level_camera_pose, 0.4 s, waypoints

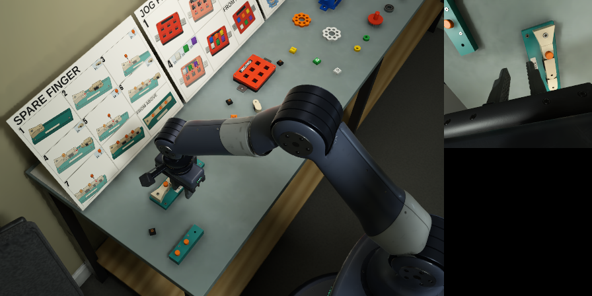R -96 1113 608, 0 100 1, -81 0 59, 29. Base. Camera 1177, 0 84 55, 100 0 0
R476778402500600501419500559029 B500500500

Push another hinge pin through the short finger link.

R479779373500600500419499558029
